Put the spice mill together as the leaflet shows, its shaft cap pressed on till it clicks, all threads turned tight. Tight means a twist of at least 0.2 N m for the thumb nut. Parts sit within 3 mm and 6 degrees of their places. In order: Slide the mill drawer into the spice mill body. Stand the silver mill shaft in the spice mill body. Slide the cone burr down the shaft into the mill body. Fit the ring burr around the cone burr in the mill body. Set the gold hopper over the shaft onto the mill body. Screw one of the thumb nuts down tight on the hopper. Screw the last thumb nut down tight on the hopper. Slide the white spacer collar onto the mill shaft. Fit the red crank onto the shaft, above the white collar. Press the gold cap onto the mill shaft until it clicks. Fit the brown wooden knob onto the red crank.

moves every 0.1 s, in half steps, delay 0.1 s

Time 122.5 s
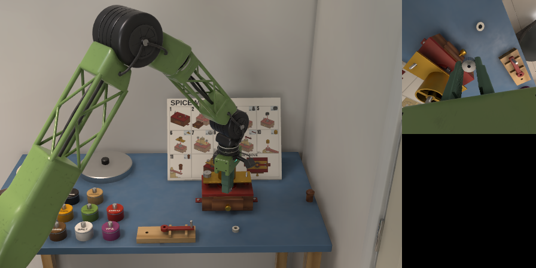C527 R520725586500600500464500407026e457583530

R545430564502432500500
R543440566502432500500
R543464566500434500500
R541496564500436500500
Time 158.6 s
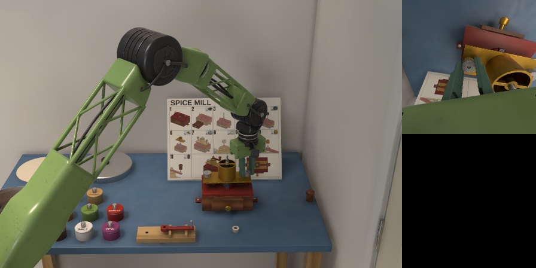C527 R536730610500600500407500463024e467600545

R500500500500558500500
R500500500500538500500
R500500500500530500500
R500500500500530500500
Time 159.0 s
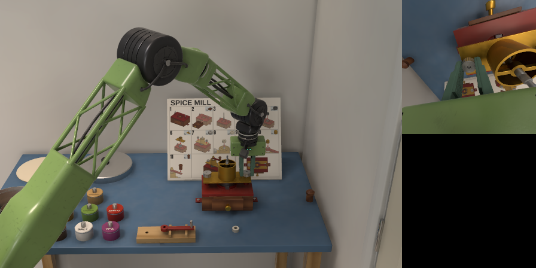C527 R536730610500600500400500500024e467600545

R500500500500500500500
hold
hold
hold
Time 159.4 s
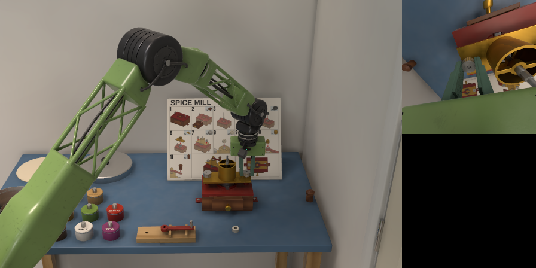C527 R536730610500600500400500503024e467600545

hold
R500500500500504500500
R500500500500530500500
R500500500500558500500
R500500500500572500500
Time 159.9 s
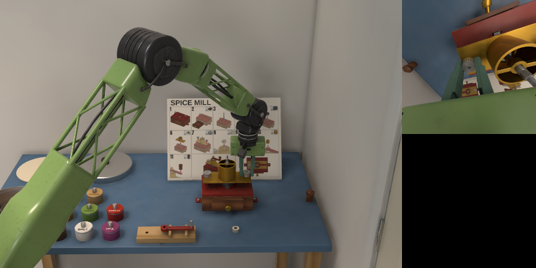C527 R536730610500600500401500516024e467600545

R500500500500572500500
R500500500500556500500
R500500500500538500500
R500500500500528500500
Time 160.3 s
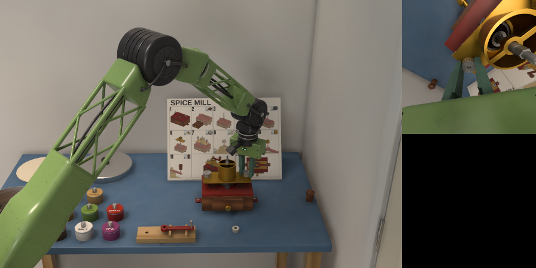C527 R536730610500600500416500554024e467600545

R500500500500526500500
R500500500500528500500
R500500500500528500500
R500500500500526500500
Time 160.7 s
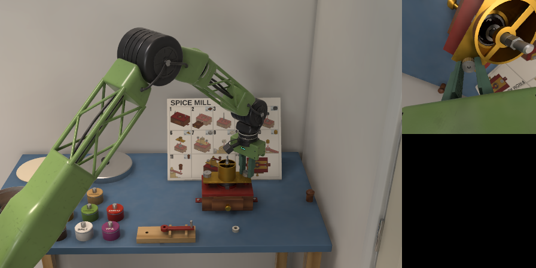C527 R536730610500600500428500569024e467600545

R500500500500526500500
R500500500500528500500
R500500500500528500500
R500500500500526500500
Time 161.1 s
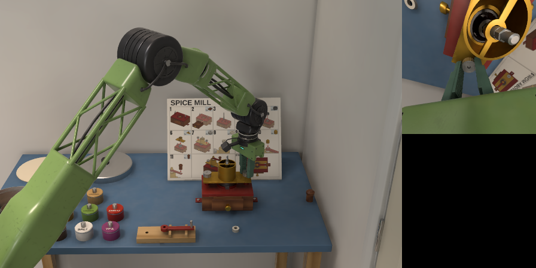C527 R536730610500600500441500581024e467600545

R500500500500526500500
R500500500500528500500
R500500500500528500500
R500500500500528500500
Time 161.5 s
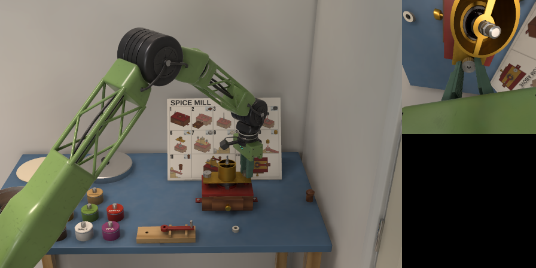C527 R536730610500600500457500590024e467600545

R500500500500528500500
R500500500500528500500
R500500500500526500500
R500500500500526500500
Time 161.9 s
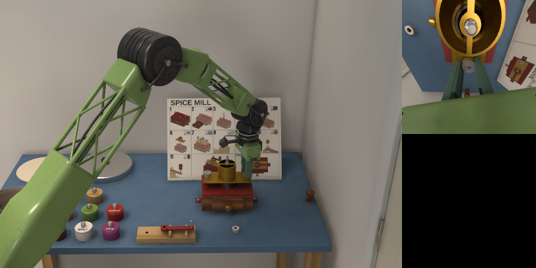C527 R536730610500600500476500597024e467600545

R500500500500528498500
R500500500500528498500
R500500500500528500500
R500500500500528500500
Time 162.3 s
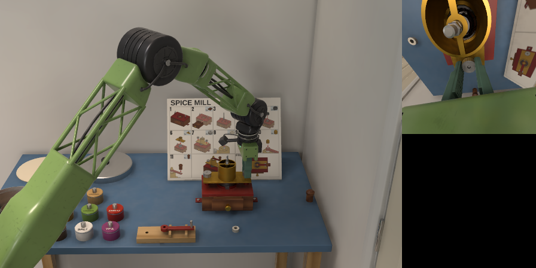C527 R536730610501600500491500600024e467600545

R500500500500532500500
R500500500500548500500
R500500500500566500500
R500500500500574500500
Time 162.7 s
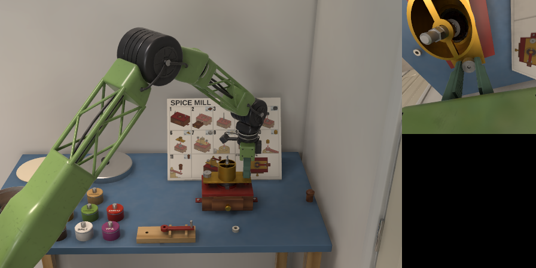C527 R536730610500600500515500599024e467600545

R500500500500574500500
R500500500500558500500
R500500500500538500500
R500500500500530500500
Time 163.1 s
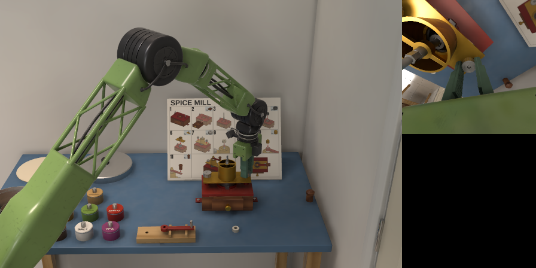C527 R536730610500600500561500579024e467600545

R500500500500530500500
R500500500500528500500
R500500500500526500500
R500500500500518500500
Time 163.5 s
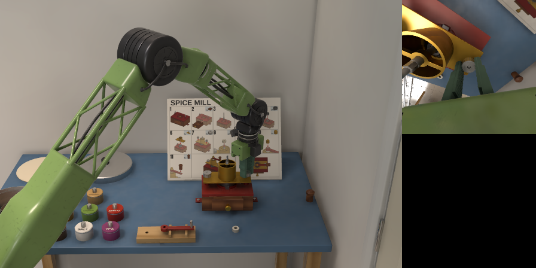C527 R536730610500600500574500567024e467600545

hold
hold
R500500500500522500500
R500500500500540500500
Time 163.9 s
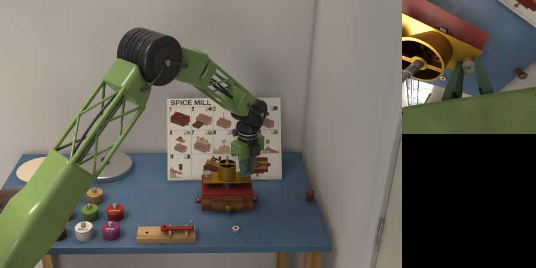C527 R536730610500600500577500564024e467600545

R500500500500546500500
R500500500500544500500
R500500500500530500500
hold
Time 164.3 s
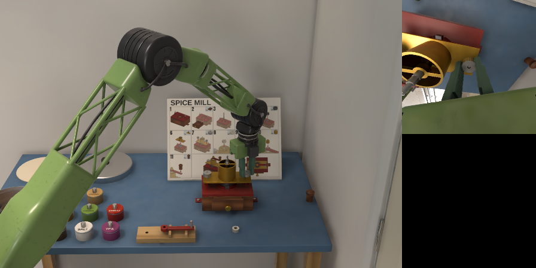C527 R536730610500600500591500541024e467600545

hold
R500500500500534500500
R500500500500558500500
R500500500500546500500
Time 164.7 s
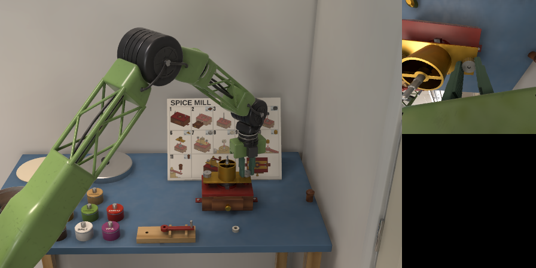C527 R536730610500600500595500530024e467600545

hold
hold
hold
R500500500500534500500
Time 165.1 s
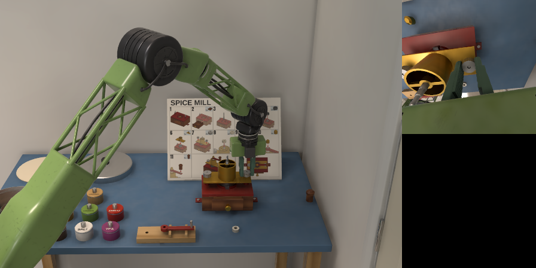C527 R536730610500600500599500512024e467600545

R500500500500558500500
R500500500500546500500
hold
hold
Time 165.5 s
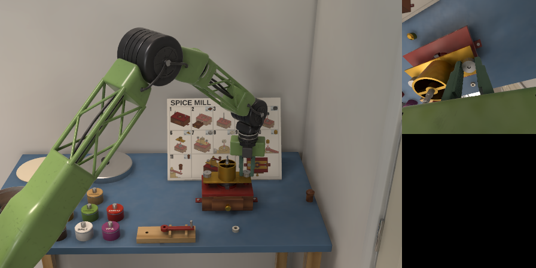C527 R536730610500600500599500486025e467600545

hold
R500500500500504500510
hold
hold
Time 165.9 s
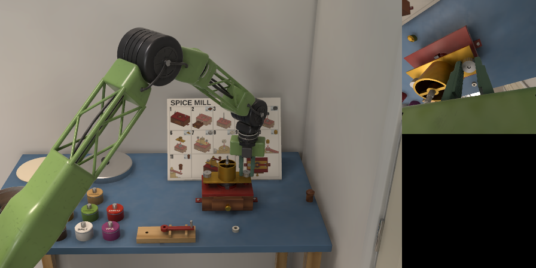C527 R536730610500600500599500485028e467600545

hold
hold
hold
R500474500
R500446496
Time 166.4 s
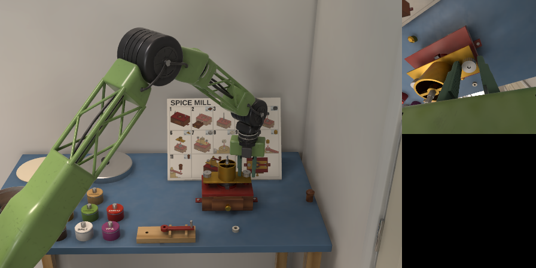C527 R536730610500600500599500484035e467600545

R494424481
R490424463
R483452433
R477490414
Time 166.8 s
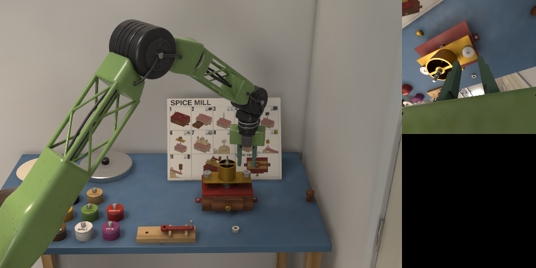C527 R535716607500600500599500484035e463592539

R474522408
R474538410
R477552414
R477562420
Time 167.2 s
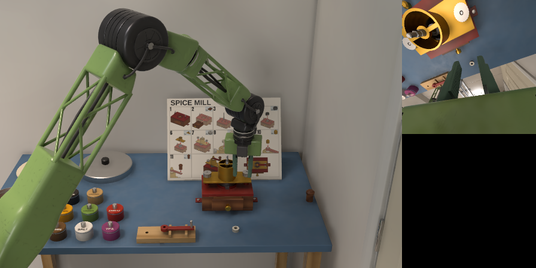C527 R530719588501600500599500484035e460584529

R481570430500498500500
R484578441
R489582457
R493580473
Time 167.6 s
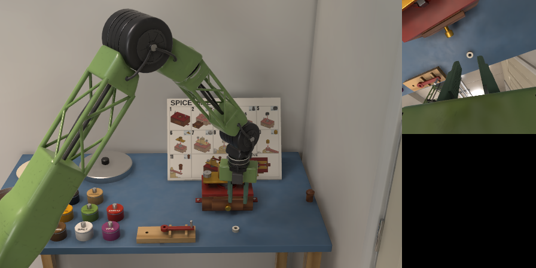C527 R526733573501600500599500484035e463585525

R497564488
R498544496
R500522500
hold
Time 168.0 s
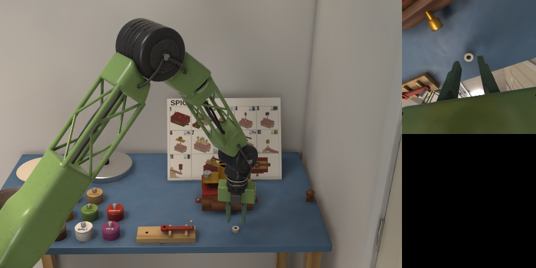C527 R525747569500600500599500484035e470591528

R500500500
hold
R500504500
R500518500
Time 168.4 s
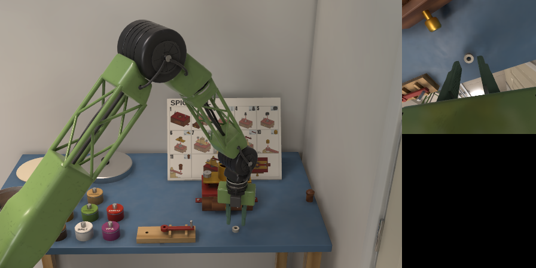C527 R525748569500600500599500484035e470591528

R498532500500502502500
R498534500
R500526500500500500500
R500514500
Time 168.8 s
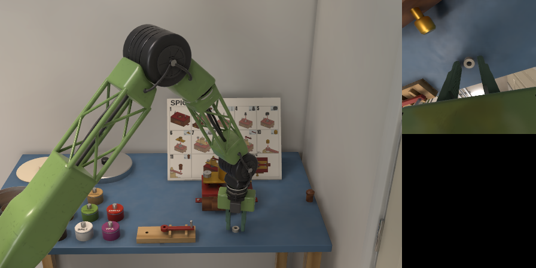C527 R524754569500600500599500484035e473595530

hold
hold
R500500500500500500465
hold
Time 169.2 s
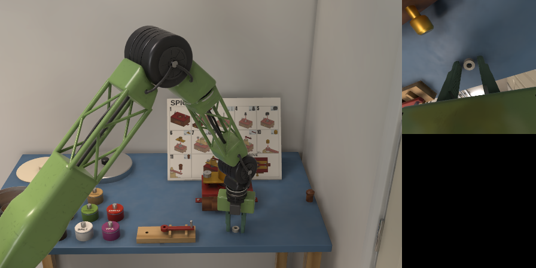C527 R524755569500600500599500484034e473595531

hold
hold
hold
hold
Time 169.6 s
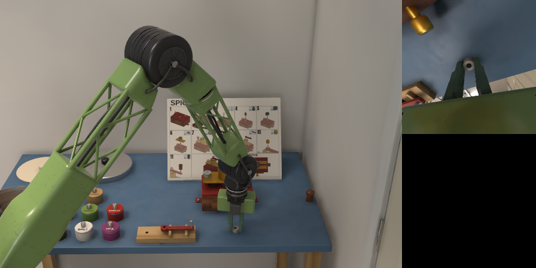C527 R524755569500600500599500484021e473595531

hold
hold
R500470502
R500438504
R497408512
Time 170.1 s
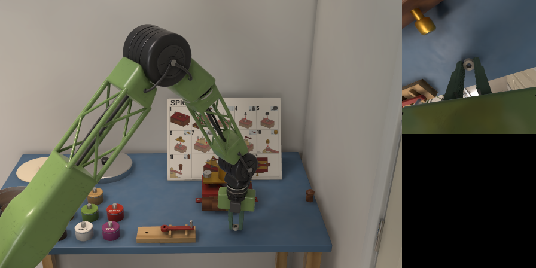C527 R524749569500600500599500484021e470592529

R497400524
R494396541
R494402555
R493414569
